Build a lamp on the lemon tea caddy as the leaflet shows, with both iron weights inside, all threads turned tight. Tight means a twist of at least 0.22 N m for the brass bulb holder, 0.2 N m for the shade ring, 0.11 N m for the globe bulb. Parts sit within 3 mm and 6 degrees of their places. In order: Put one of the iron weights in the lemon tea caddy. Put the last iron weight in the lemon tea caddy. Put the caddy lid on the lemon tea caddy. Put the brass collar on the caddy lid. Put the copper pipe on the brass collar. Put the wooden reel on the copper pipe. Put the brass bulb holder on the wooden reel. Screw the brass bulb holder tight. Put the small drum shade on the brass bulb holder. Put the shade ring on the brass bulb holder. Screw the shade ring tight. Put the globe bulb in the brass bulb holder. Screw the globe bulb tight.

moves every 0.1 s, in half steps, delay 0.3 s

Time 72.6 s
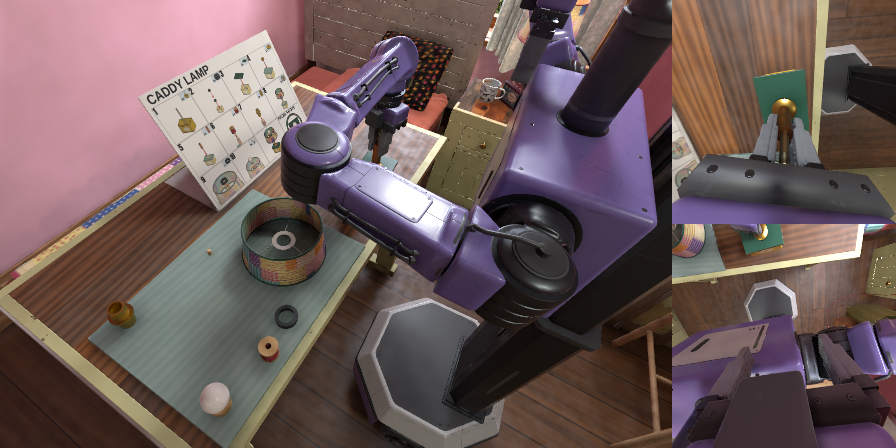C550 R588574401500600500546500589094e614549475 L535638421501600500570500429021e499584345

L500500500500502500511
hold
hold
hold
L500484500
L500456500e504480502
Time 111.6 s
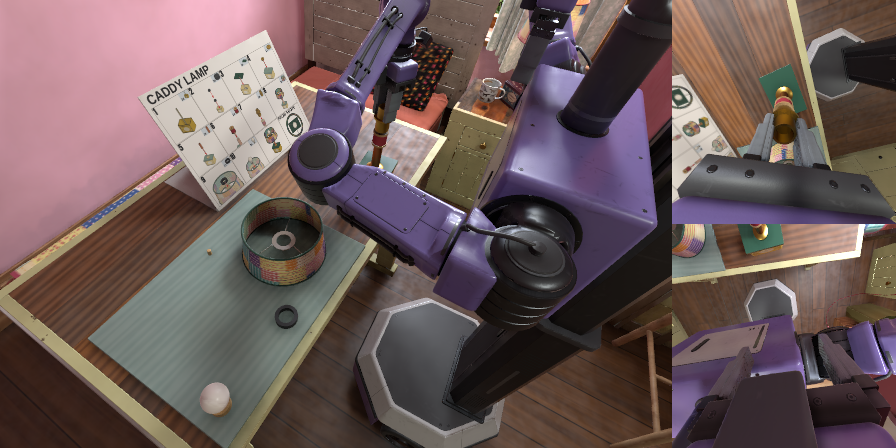C550 R588574401500600500546500589094e614550475 L535613421500600500550500413030e503590350

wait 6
L500500500500500500511
hold
hold
hold
L500500500500494500500
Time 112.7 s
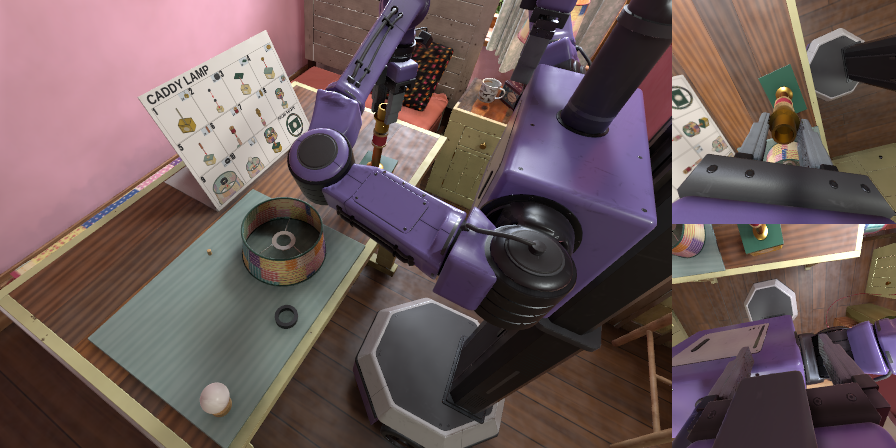C550 R588574401500600500546500589094e614550475 L535613421500600500550500413041e502590350

L500502500500472500500
L500502500500442500500
L500502500500404500500
L500504500500378500500e494450487
L500504500500362500500
L498504501500356500500e498440482
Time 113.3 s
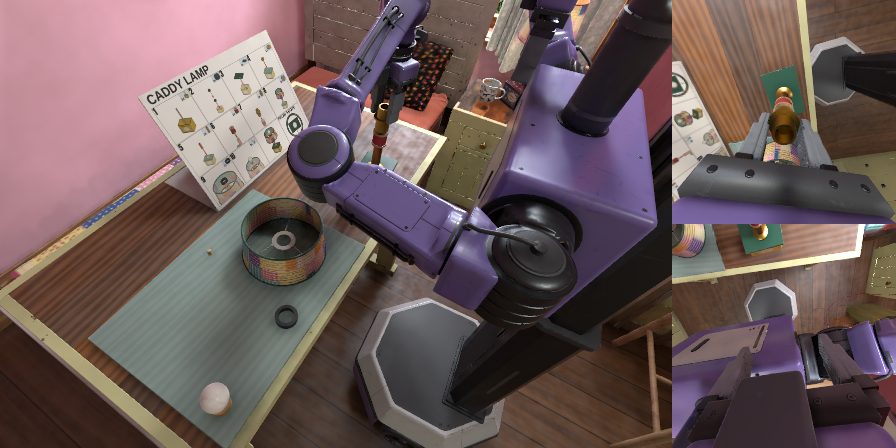C550 R588574401500600500546500589094e614550475 L535613421500600500570500429041e502586349

L498504501500354500500
L498504501500354500500e505436482
L498504501500354500500
L498504501500354500500e512440485
L500504500500354500500
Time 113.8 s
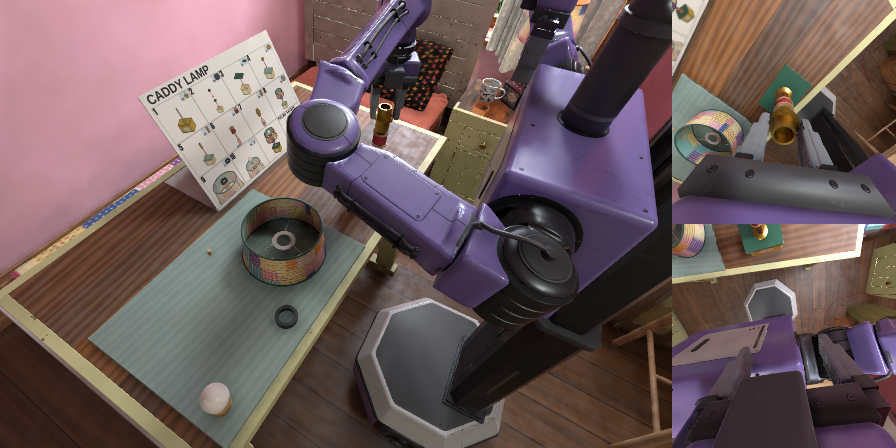C550 R588574401500600500546500589094e614550475 L535613421500600500598500521041e502573345

L500504500500354500500
L500504500500354500500e528434487
L500504500500354500500
L502504499500354500500e533442493
L502504499500356500500
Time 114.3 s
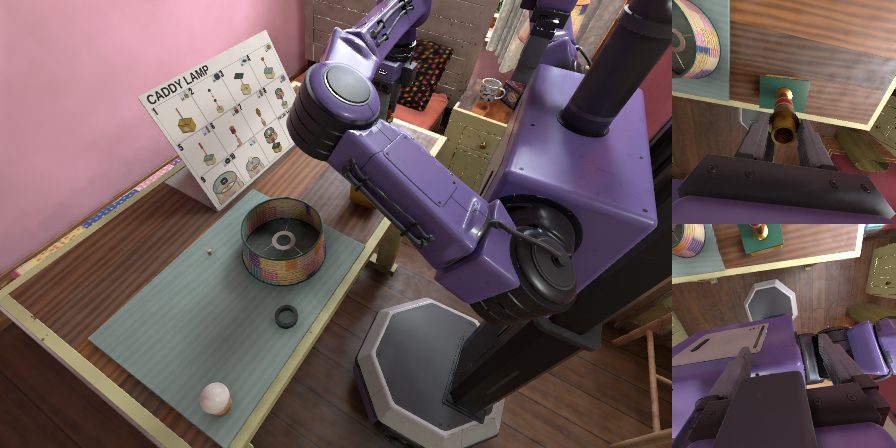C550 R588574401500600500546500589094e614550475 L535613421500600501532499595041e505559342

L502504499500356500500
L500504500500354500500e549442495
L501504502500354500500
L501504502500354500500
L501504502500354500500e559452500
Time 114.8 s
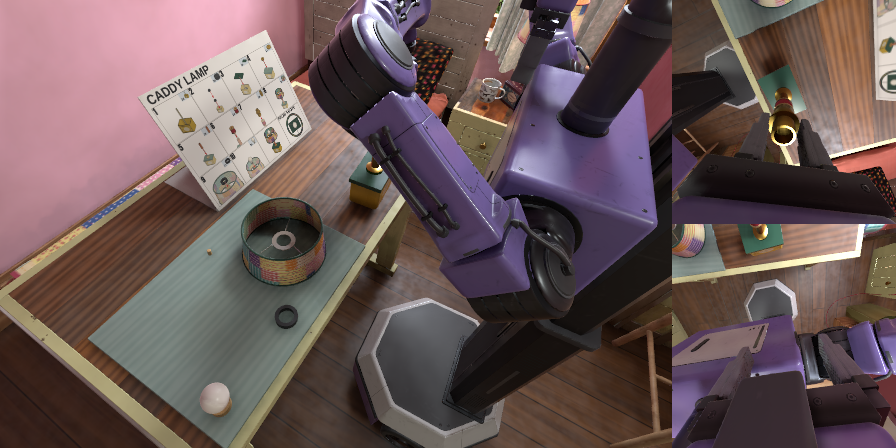C550 R588574401500600500546500589094e614550475 L535613421500600500435500576041e514547340

L501504502500354500500
L500504500500354500500
L500506500500354500500
L500506500500354500500e568468507
L500506500500360500500e546480506
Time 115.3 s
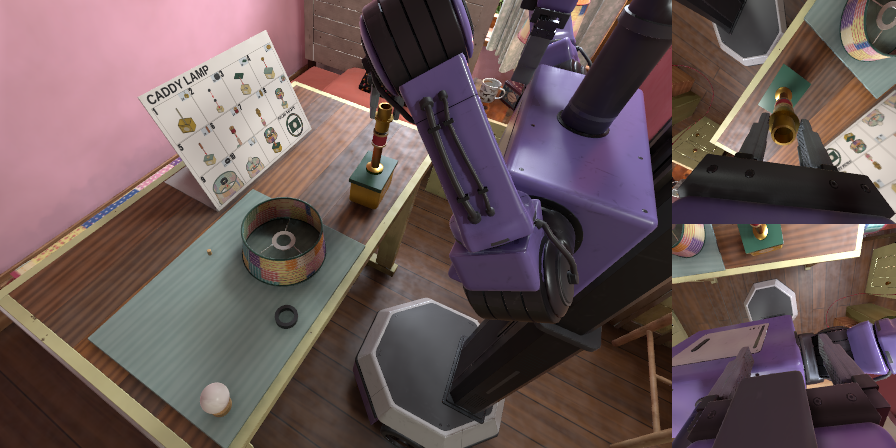C550 R588574401500600500546500589094e614550475 L535613421500600500401500483041e526537341

L500506500500380500500e527490505
L500506500500408500500e507498503
L500506500500444500500
L500506500500472500477
hold
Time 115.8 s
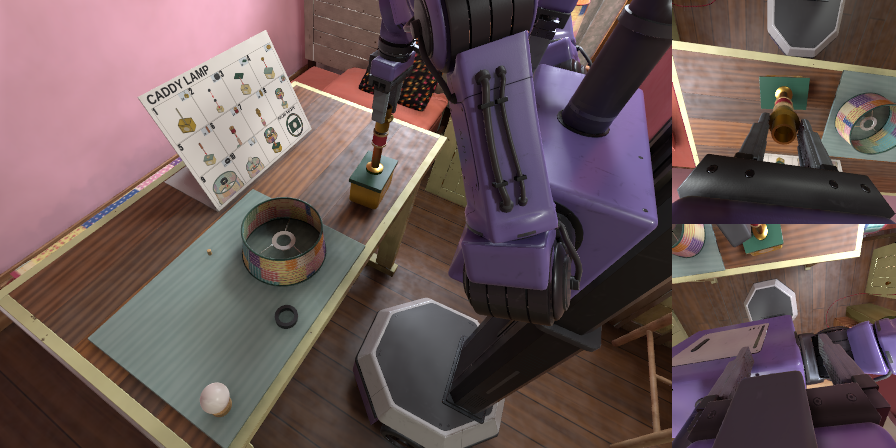C550 R588574401500600500546500589094e614550475 L535613421500600500454500411041e535532341

hold
L502506499
L502506499499508498500
L502508499499534498500
L502510499499564498500
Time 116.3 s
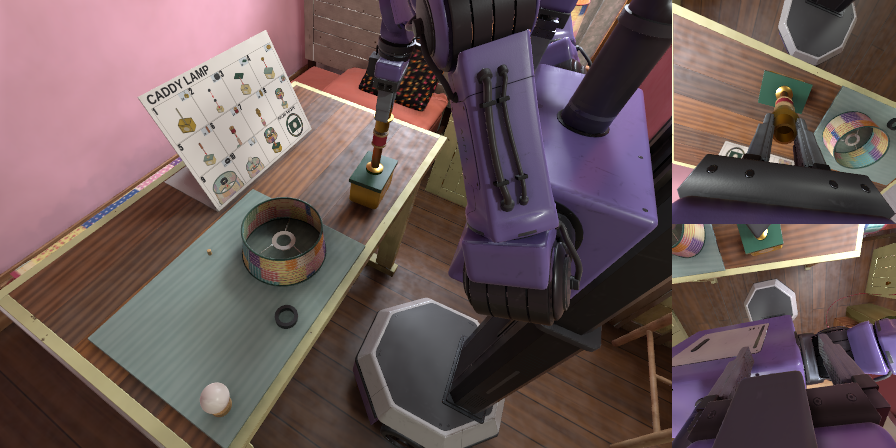C550 R588574401500600500546500589094e614550475 L534613421500600500466500406030e535532341

L502510499499602498500e444526497
L502510499499628498500e432536498
L501510497499644498500e425544497
L501510497497650499500e429550500
L501510497497650499500e432554500
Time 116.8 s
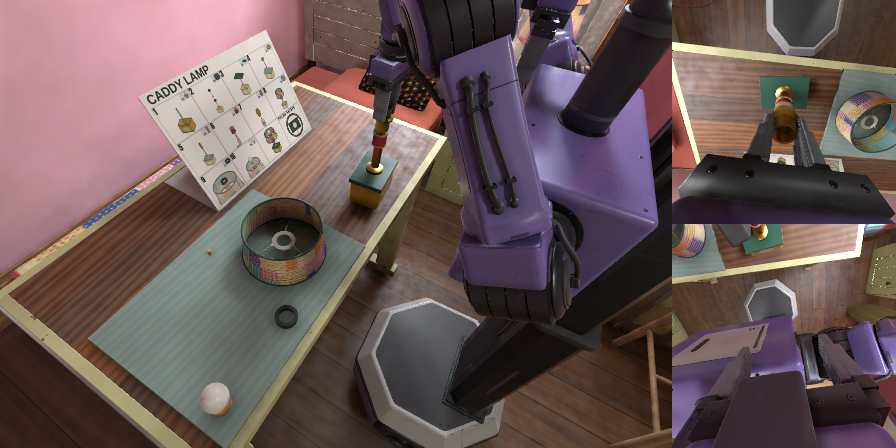C550 R588574401500600500546500589094e614549475 L535613421500600500428500431030e529535341

L501510497497650499500e436558503
L499510498498650501500e439560505
L499510498498652501500e445562506
L498510497498652501500e449564509
L498510497498652501500e453566508
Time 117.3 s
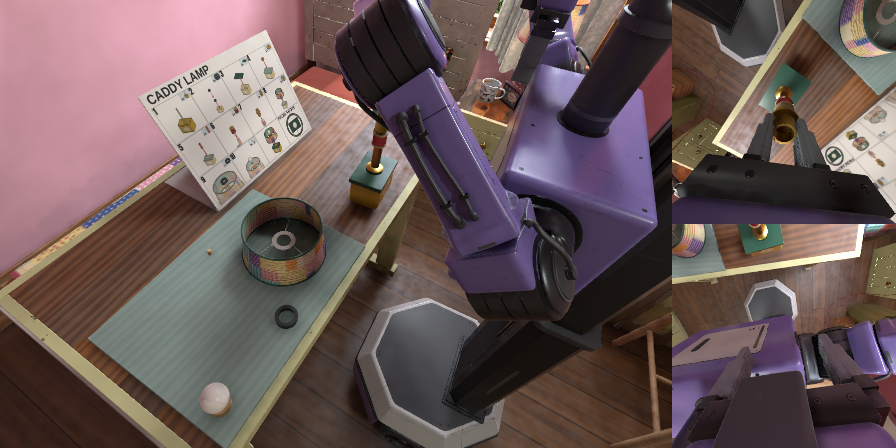C550 R588574401500600500546500589094e614550475 L535613421500600500404500527030e515545341

L499510498500652500500e458570512
L497510499500652500500e463572512
L497510499500652500500e467574511
L497510499500650500500e471574514
L497510499500650500500e474574512
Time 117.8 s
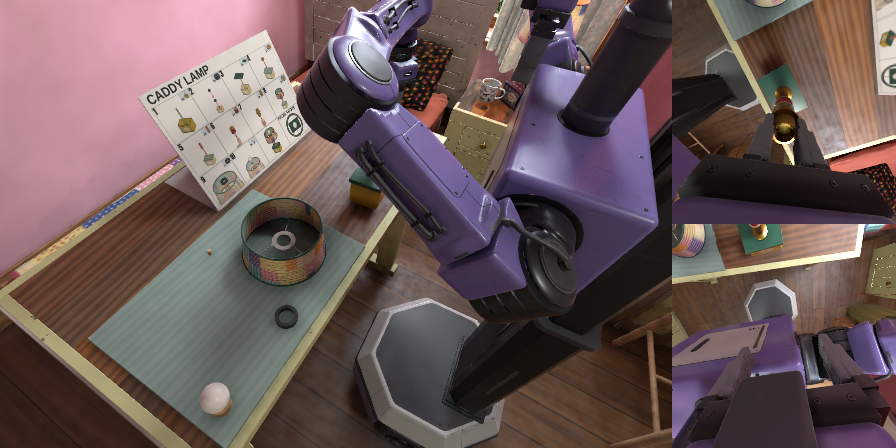C550 R588574401500600500546500589094e614550475 L535613421500600500476500597030e506558342

L497510499500650500500e479576516
L498510501500652500500e485578517
L498510501500652500500e489576516
L498510501500652500500e495576518
L498510501500650500500e499578522
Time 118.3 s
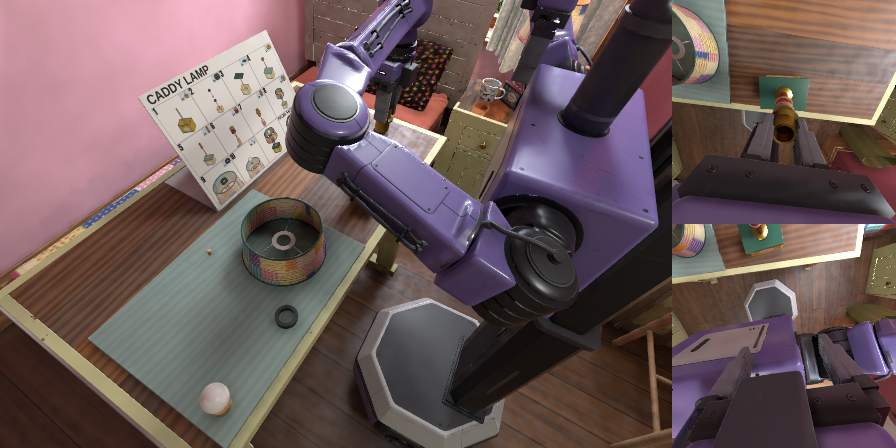C550 R588574401500600500546500589094e614550475 L535613421500600500572500569030e502571345

L499510503500650500500e502568518
L499510503500652500500e503552512
Re500500500 L499510503500652500500e504538510
L499510503500646500500e506538513
L499508503500626500500e506544513
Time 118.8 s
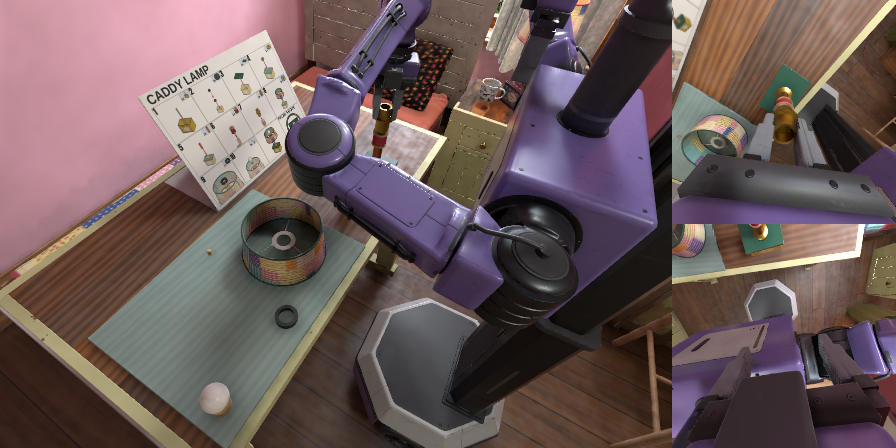C550 R588574401500600500546500589094e614550475 L535613421500600500596500472030e501584348

L501508502500598500500
L501508502500560500500
hold
L501508502500512500500
hold
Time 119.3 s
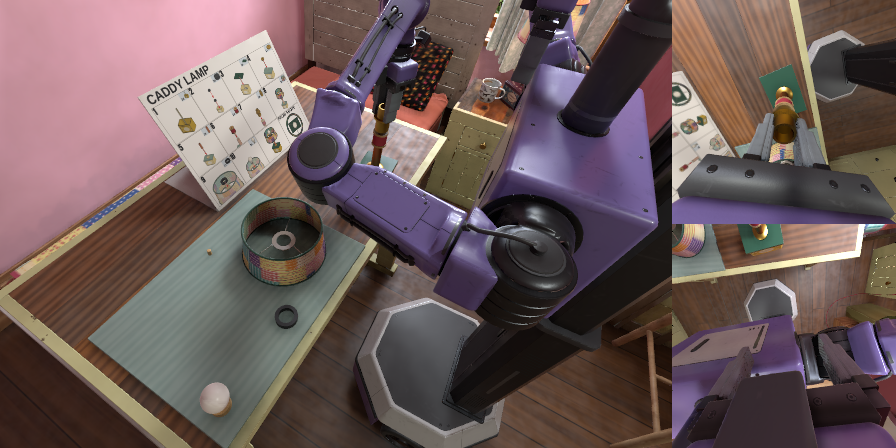C550 R588574401500600500546500589094e614550475 L535613421500600500546500411030e502590350

hold
L500500500500500500500
hold
hold
hold
hold
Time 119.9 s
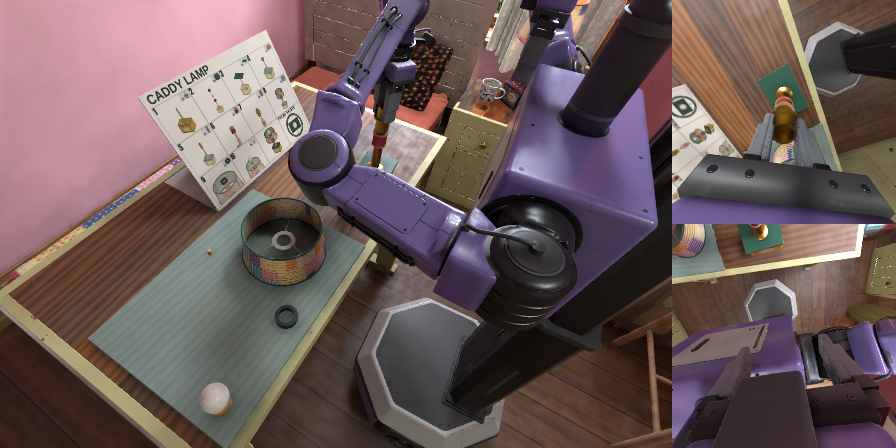C550 R588574401500600500546500589094e614550475 L534613421500600500542500409030e503590350

L501500502500500500511
hold
hold
hold
L500502500500490500500
L500504500500464500500
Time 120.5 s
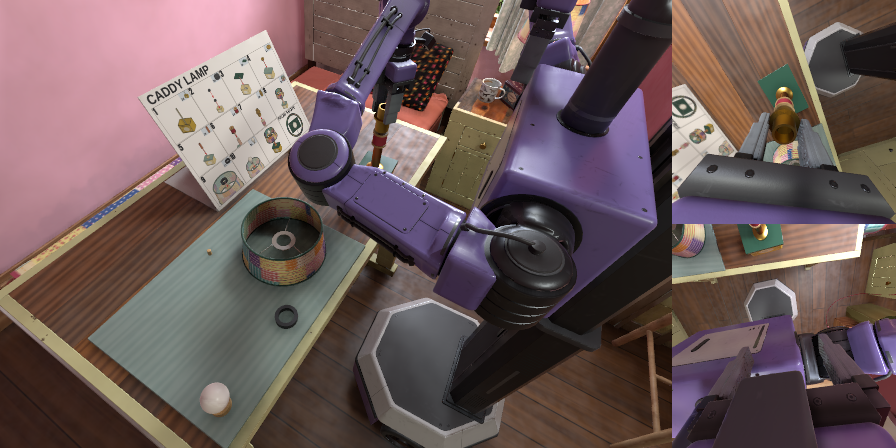C550 R588574401500600500546500589094e614549475 L535613421500600500542500409041e503590350

L500506500500428500500
L500506500500392500500e491462486
L500506500500368500500
L500506500500356500500
L500506500500352500500e497436481
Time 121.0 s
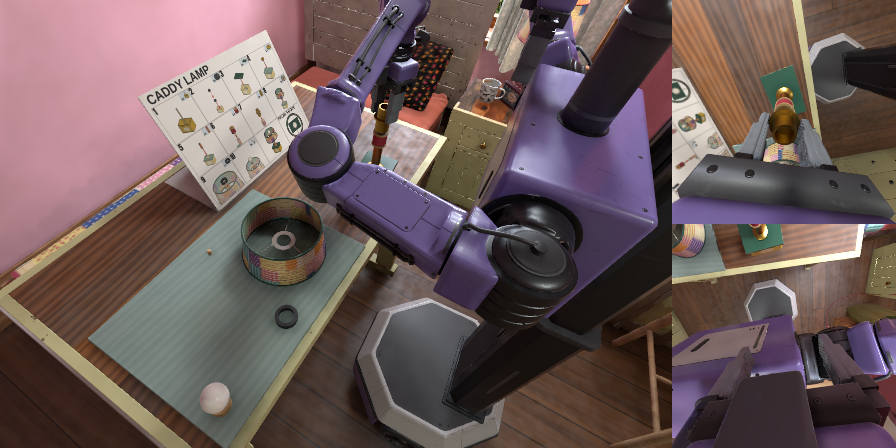C550 R588574401500600500546500589094e614549475 L535613421500600500568500427041e502586349

L500506500500352500500
L500506500500352500500e505438482
L500506500500350500500
L500506500500350500500e514436484
L500506500500350500500
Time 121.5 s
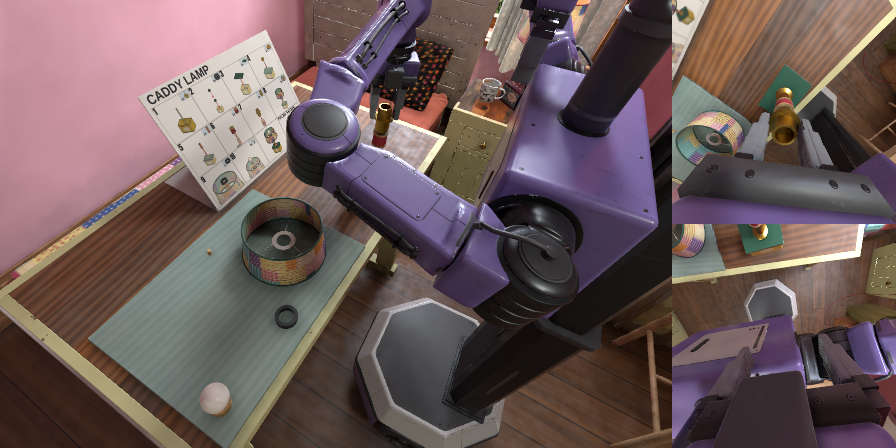C550 R588574401500600500546500589094e614550475 L535613421500600500598500520041e502573345

L500506500500352500500e523436488
L500506500500352500500
L500506500500350500500e531436490
L500506500500350500500
L500506500500350500500e539440494
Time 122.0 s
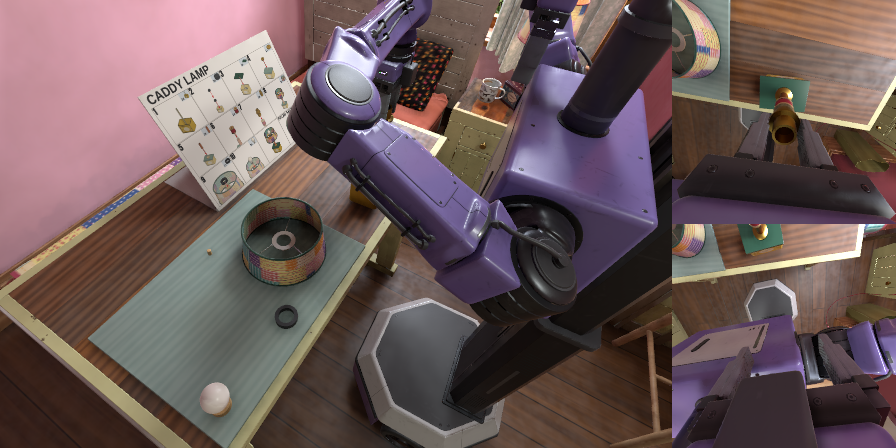C550 R588574401500600500546500589094e614550475 L535613421500600501532500595041e506559342

L500506500500350500500
L498508501500350500500
L498508501500352500500e556446498
L498508501500352500500e557450500
L498508501500352500500e559454500
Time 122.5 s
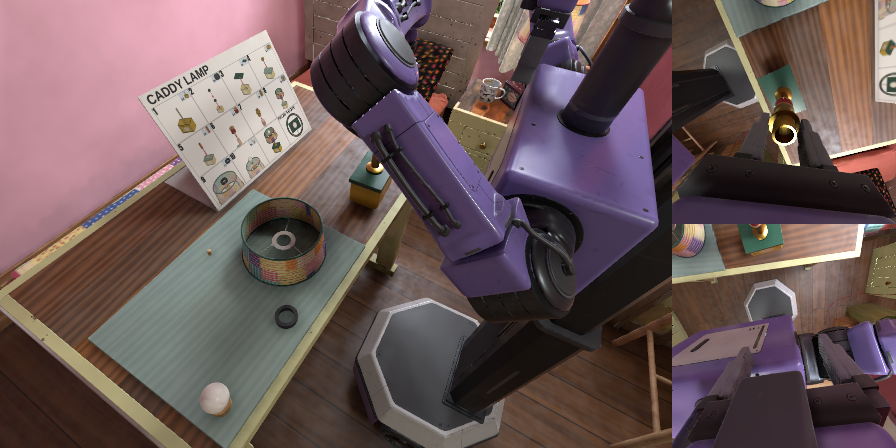C550 R588574401500600500546500589094e614549475 L535613421500600500433500574041e514546341

L498508501500350500500e565456502
L498508501500350500500e569458504
L498508501500350500500e573464506
L497508499498350501500e566470508
L497508499498360501500e549482507
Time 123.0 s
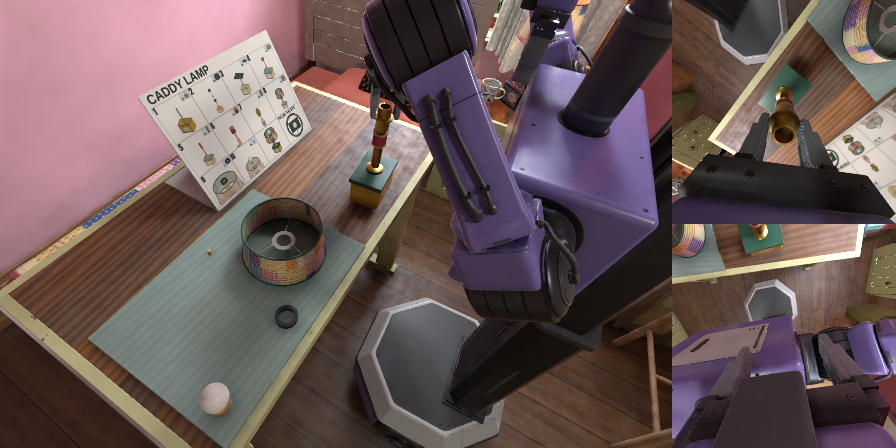C550 R588574401500600500546500589094e614550475 L535613421500600500402500480041e526536341

L497508499498382501500e524492504
L497508499500416500500e506498501
L497508499500452500500e498500501
L499508498500478500477
hold
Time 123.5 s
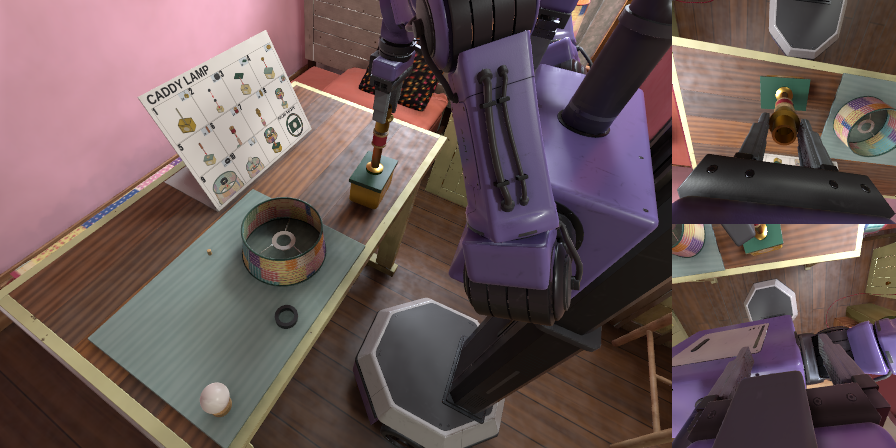C550 R588574401500600500546500589094e614550475 L535613421500600500456500410041e535532341

hold
hold
L499510498500514500500
L499512498500540500500
L499512498500576500500
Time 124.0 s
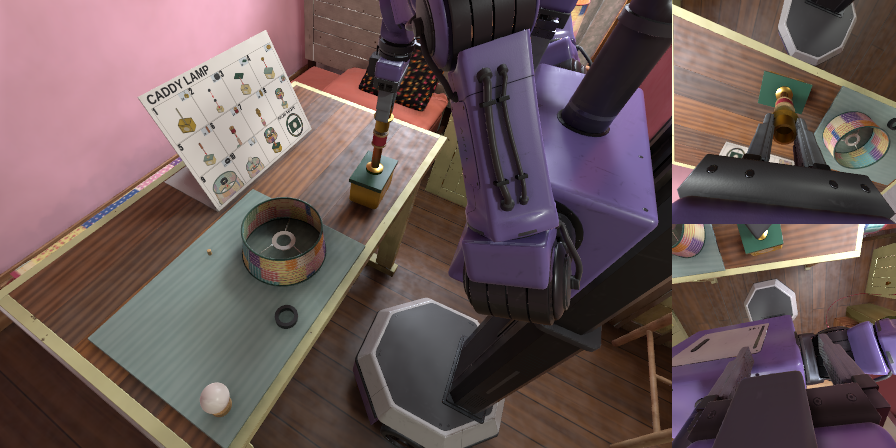C550 R588574401500600500546500589094e614549475 L535613421500600500465500406030e535532341

L499512498499610498500e442530498
L499512498499634498500e431538499
L499512498497646499500e426546499
L499512498498650501500e427550501
L499512498498650501500e433556502
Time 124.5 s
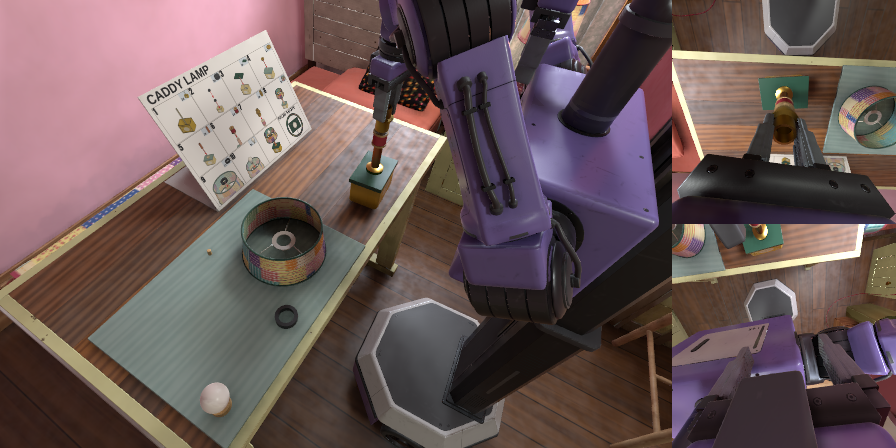C550 R588574401500600500546500589094e614550475 L535613421500600500423500436030e528535341

L499512498498652501500e437558504
L499512498498652501500e442562506
L499512498500652500500e445564506
L499512498500652500500e450566508
L499512498500650500500e454568510
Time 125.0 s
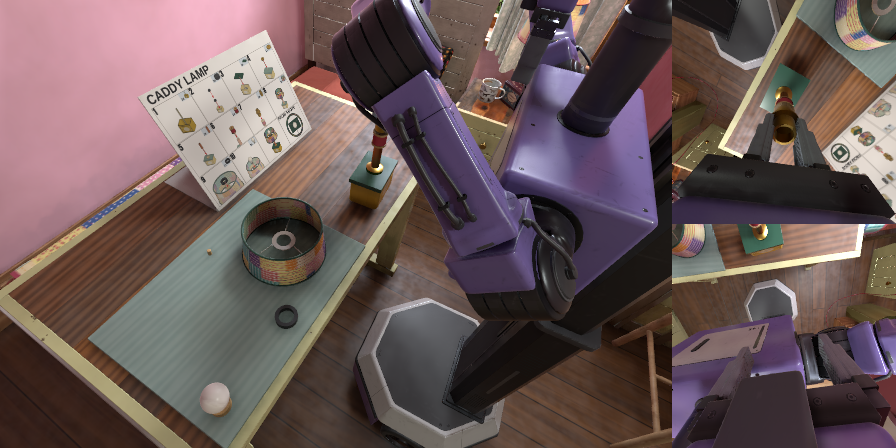C550 R588574401500600500546500589094e614549475 L535613421500600500407500536030e515546341

L499512498500650500500e460568511
L497512499500650500500e463574512
L497512499500652500500e466578514
L497512499500652500500e471578514
L497512499500652500500e476576515
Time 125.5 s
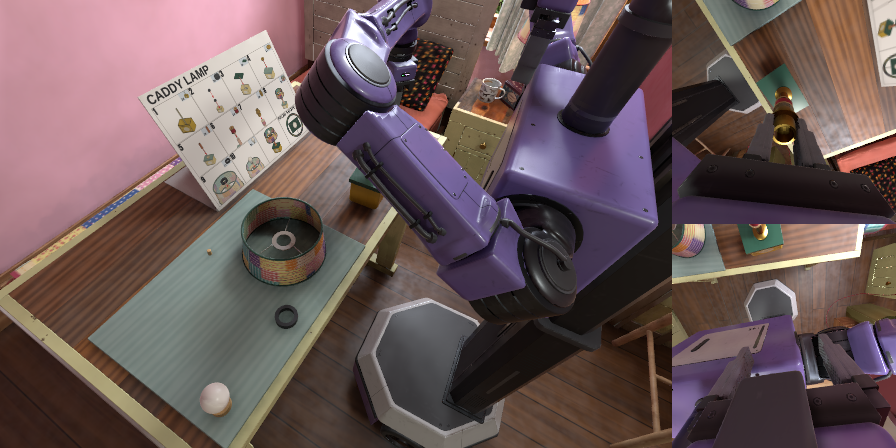C550 R588574401500600500546500589094e614550475 L535613421500600500485500599030e506558342

L498512501500652500500e482576516
L498512501500652500500e486576516
L498512501500640500500e491572515
L498512501500618500500e494562513
L498512501500586500500e496548509
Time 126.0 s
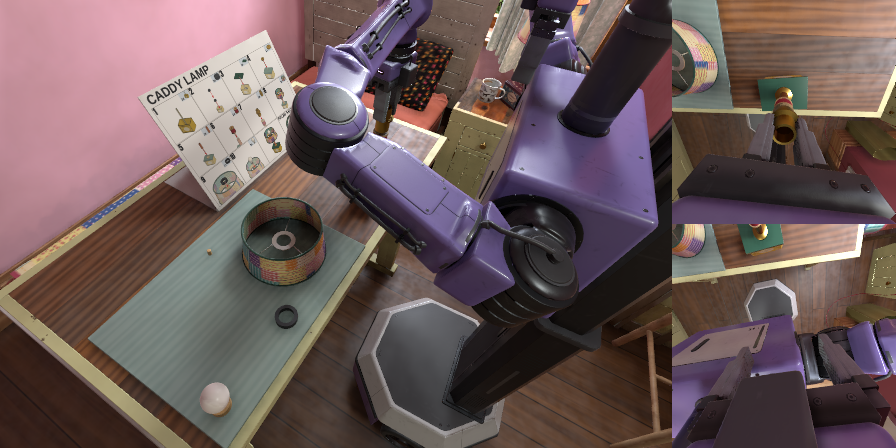C550 R588574401500600500546500589094e614549475 L535613421500600500579500561030e502572345

L498512501500550500500e498536508
Le498522504
hold
hold
hold
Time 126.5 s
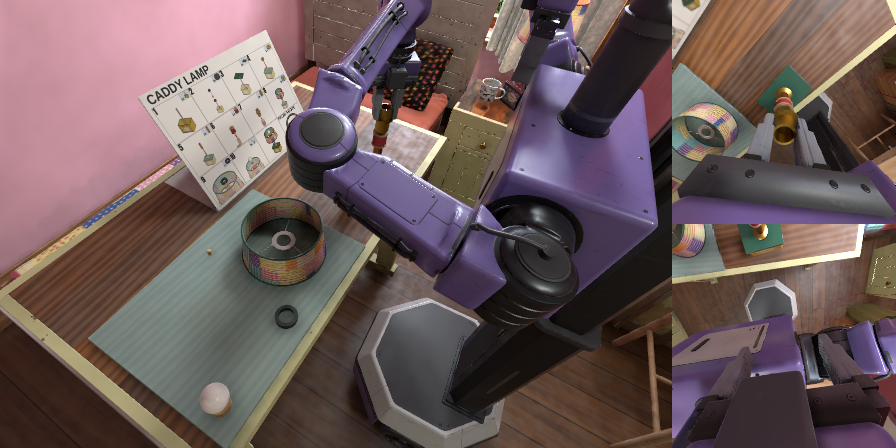C550 R588573401500600500546500589094e614549475 L535613421500600500600500508030e501580347

L498500501
hold
hold
hold
L500500500
hold
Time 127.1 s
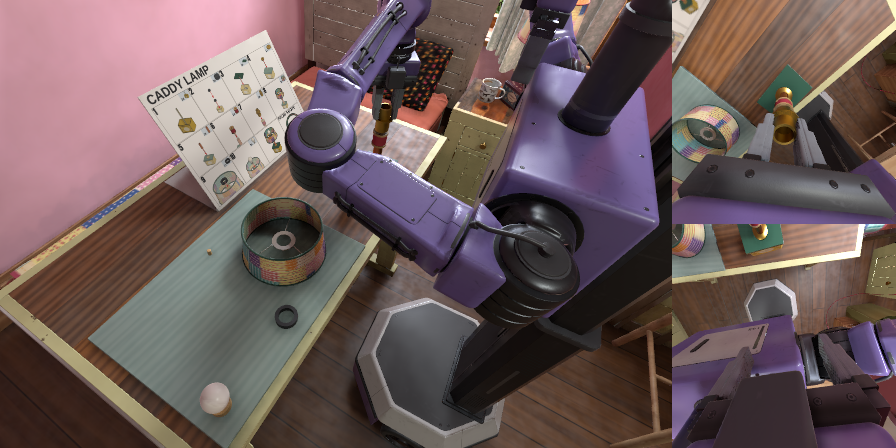C550 R588574401500600500546500589094e614549475 L535613421500600500600500508030e501580347

hold
hold
hold
L500500500500500500511
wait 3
L500502500500490500500
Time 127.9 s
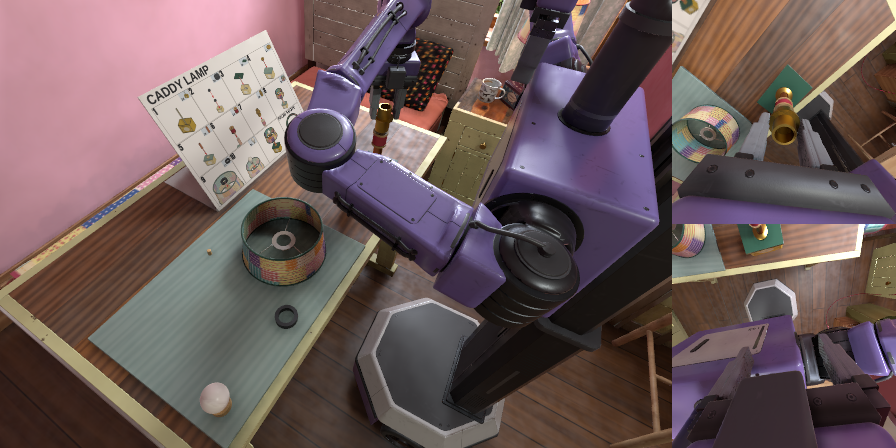C550 R588574401500600500546500589094e614549475 L535613421500600500600500508041e501580347

L500506500500470500500
L500508500500452500500
L500508500500442500500
L500508500500452500500e501486497
L500508500500468500500
L500508500500486500477
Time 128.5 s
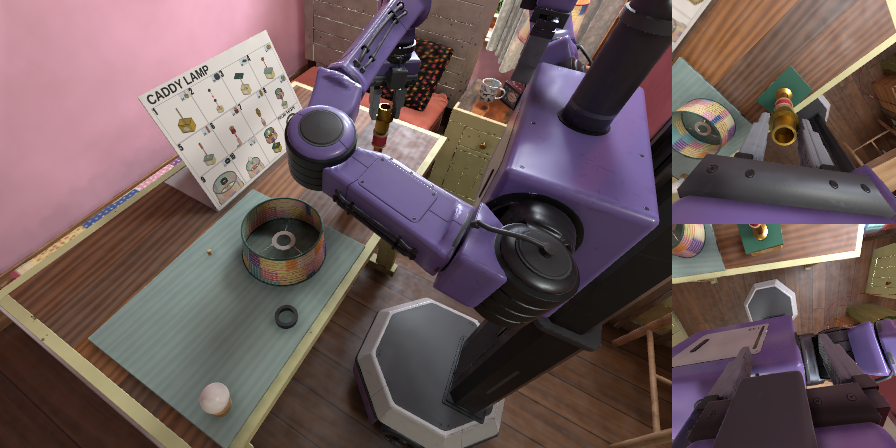C550 R588574401500600500546500589094e614549475 L535613421500600501597500524041e501577346

hold
hold
hold
hold
hold
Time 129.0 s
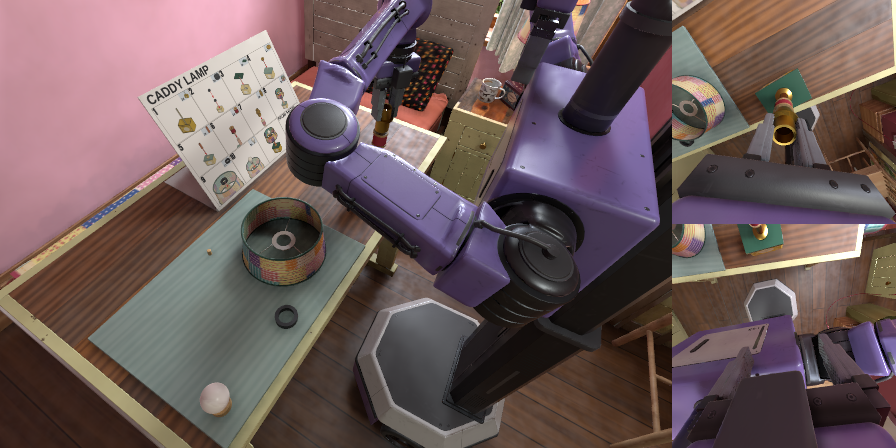C550 R588574401500600500546500589094e614549475 L535613421500600501591500541030e501576346

L499510498499506498500
L499510498499514498500
L499512498497524499500
L500512500498530501500
L499512498498532501500
L499512498500532500500
L499512498499532498500
L499512498497532499500
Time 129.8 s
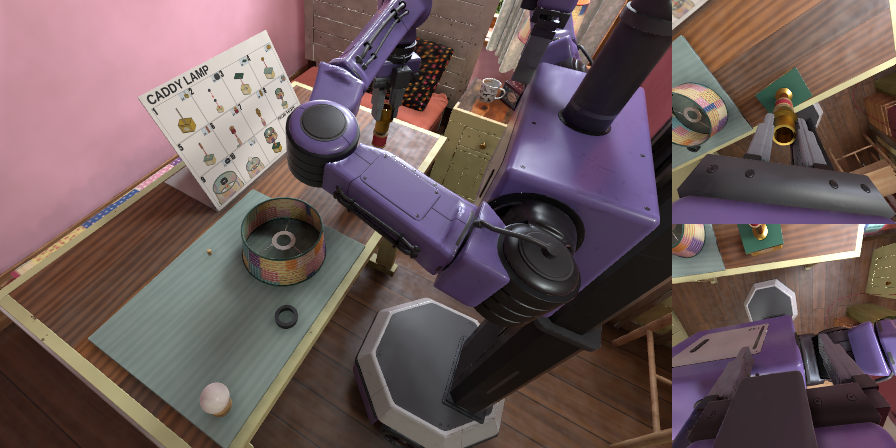C550 R588574401500600500546500589094e614549475 L535613421500600501596500530030e501577346

L500512500498532501500
L499512498498532501500
L499512498498532501500
L499512498498532501500
L499512498498532501500
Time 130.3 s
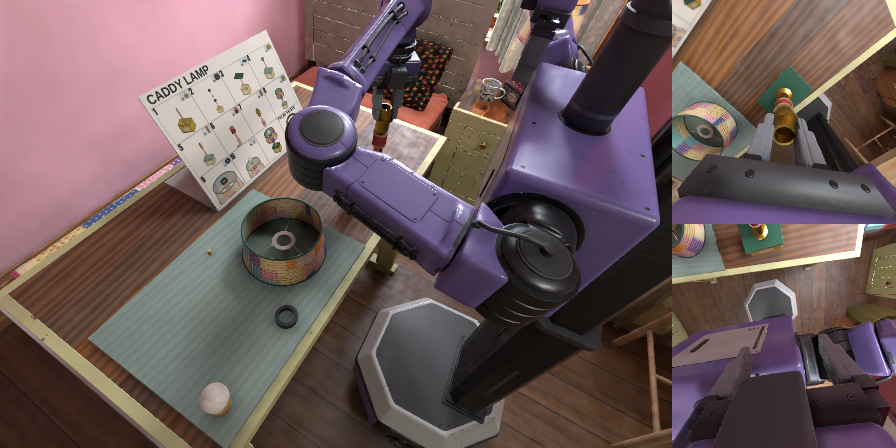C550 R588574401500600500546500589094e614549475 L535613421500600501600500508030e501580347

L499512498498532501500
L499512498498532501500
L499512498498530501500
L499512498498532501500
L499512498498532501500
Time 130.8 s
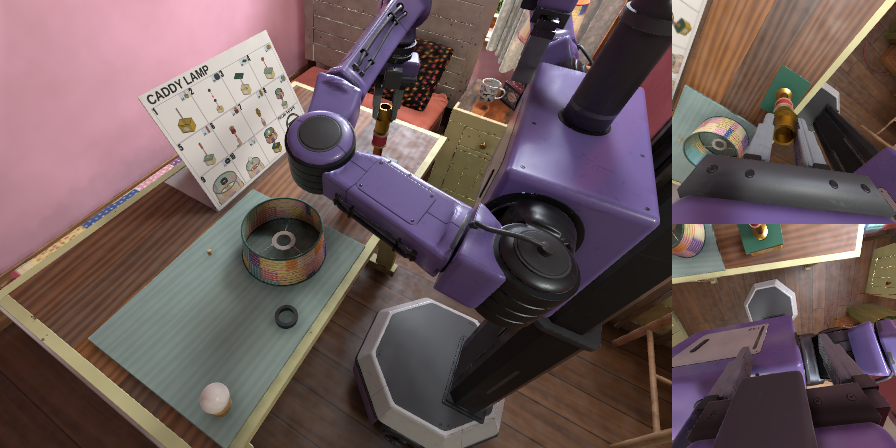C550 R588574401500600500546500589094e614549475 L535613421500600501599500486030e501582348

L499512498498532501500
L497512499500532500500
L497512499500532500500
L499512498498532501500
L499512498498532501500
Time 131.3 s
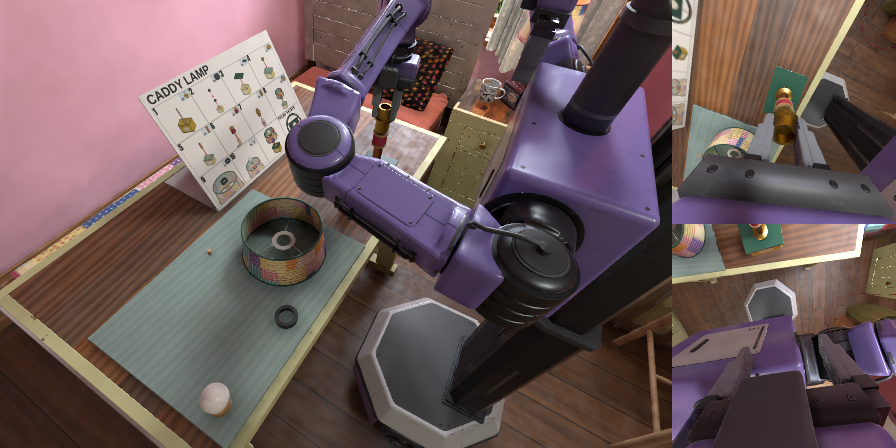C550 R588574401500600500546500589094e614549475 L535613421500600501594500465030e501584348

L499512498498532501500
L497512499500532500500
L497512499500532500500
L498512501498530501500
L498512501498530501500
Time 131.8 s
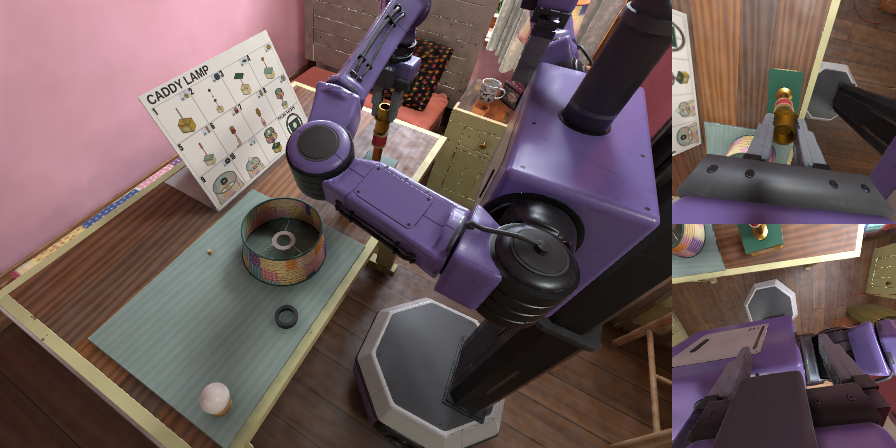C550 R588574401500600500546500589094e614549475 L535613421500600501584500446030e502586349

L497512499500526500500
hold
hold
hold
hold
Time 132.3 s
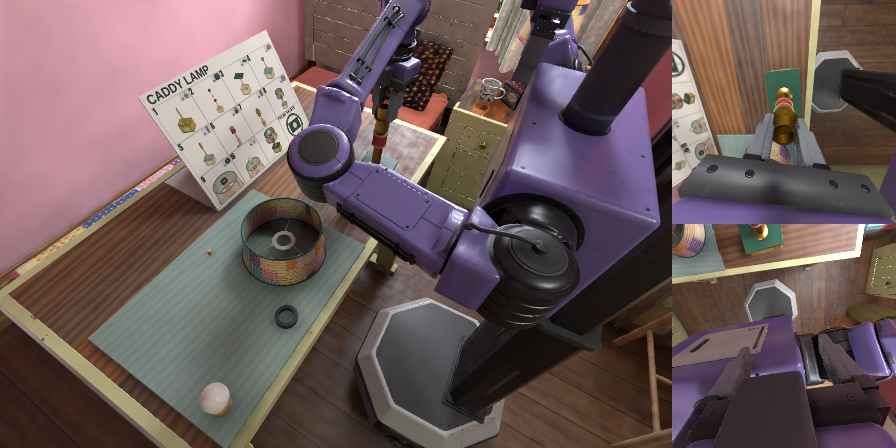C550 R588574401500600500546500589094e614549475 L535613421500600501571500430030e502588350

L498500501
hold
hold
hold
L500500500
hold
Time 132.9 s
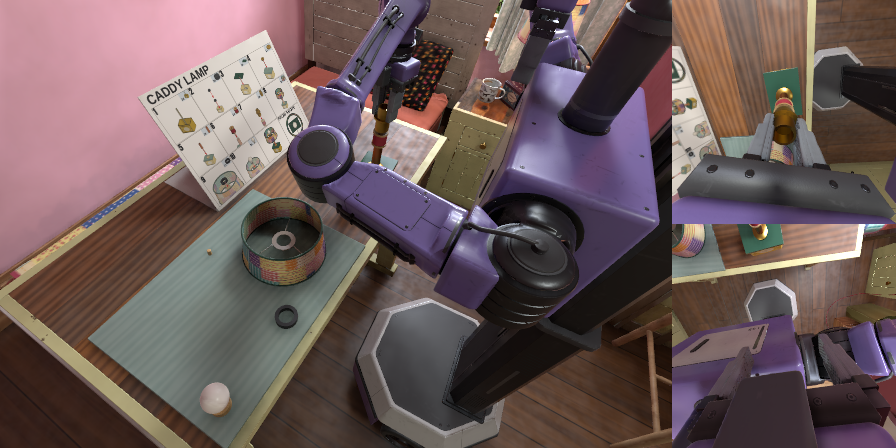C550 R588574401500600500546500589094e614549475 L535613421500600500570500429030e502588350

hold
hold
L500500500500500500511
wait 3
L500502500500496500500
L499510498498478501500
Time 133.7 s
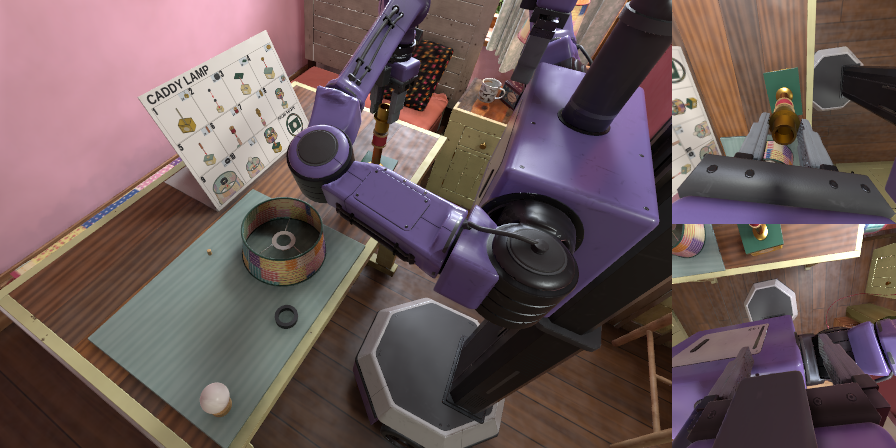C550 R588574401500600500546500589094e614549475 L535613421500600500570500429041e502588350

L499518498498456501500
L499518498498428501500
L499518498498408501500e493474485
L497518499497396499500e495468489
L499518498499394498500e495470489
L499518498499408498500
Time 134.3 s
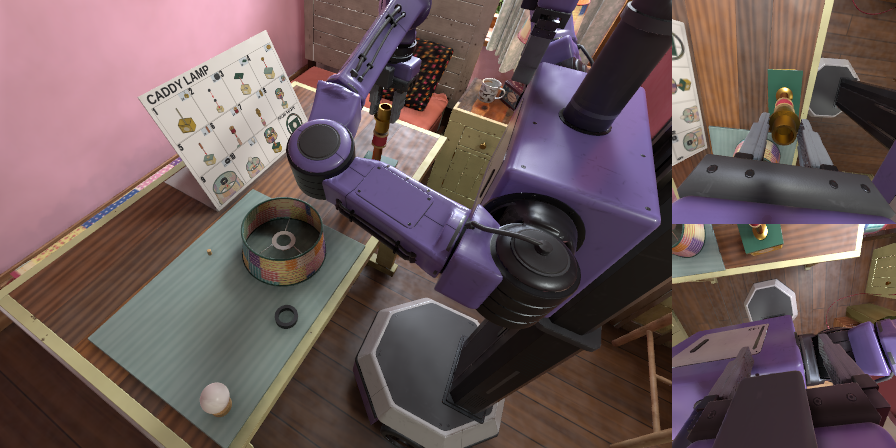C550 R588574401500600500546500589094e614549475 L535613421500600500589500455041e501584348

L499518498500428500500
L499518498497456499500
L499518498497478499477
hold
hold
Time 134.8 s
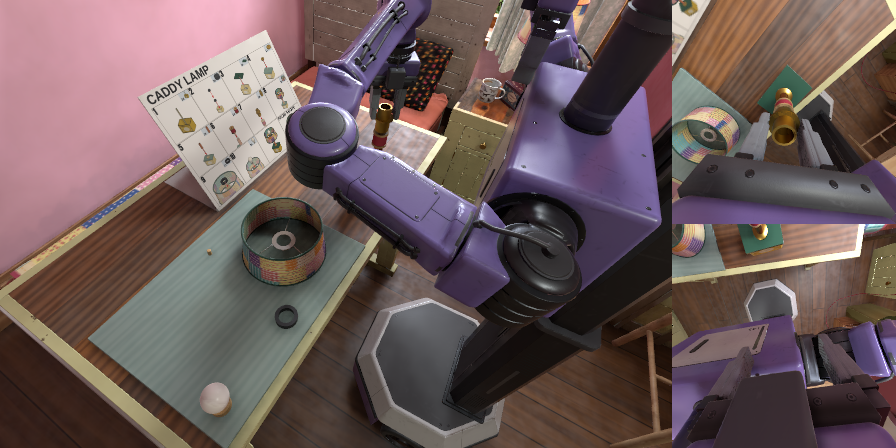C550 R588574401500600500546500589094e614549475 L535613421500600501599500513041e501576346

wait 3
L499518498499504498500
L499516498497512499500
L499516498497520499500
L499514498497528499500
L499514498500530500500
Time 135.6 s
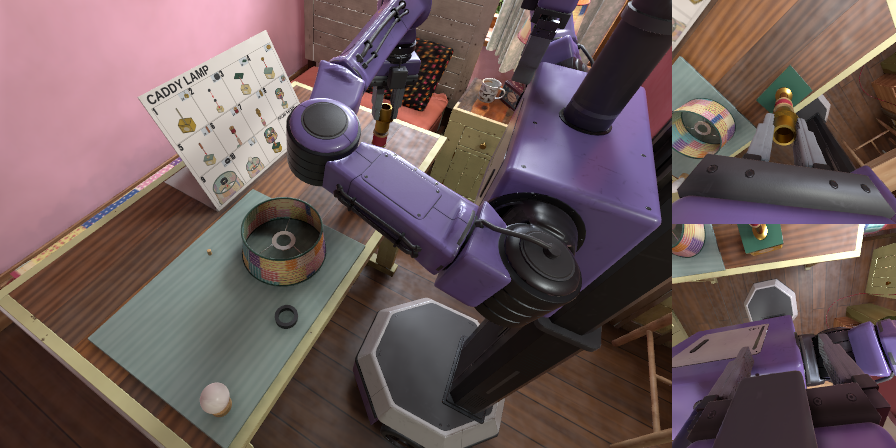C550 R588574401500600500546500589094e614549475 L535613421500600500599500516030e501576346

L499512498500532500500
L499512498500532500500
L497512499497532499500
L499512498498532501500
L499512498498532501500
